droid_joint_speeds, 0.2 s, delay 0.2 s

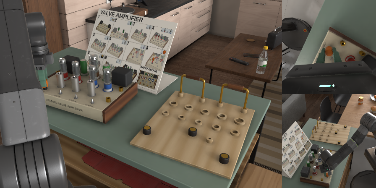R joints -107 48 68 0 64 -74, -50 582 88, 0 0 -100, -2 100 0, 24. Torso joints 432. Base. Camera 233 -451 610, 7 87 -49, 100 -8 1

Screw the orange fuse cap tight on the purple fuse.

[0.00, 0.00, 0.00, 0.00, 0.00, 2.05, 0.84, 0.000, 0.000, 0.000, 0.00]
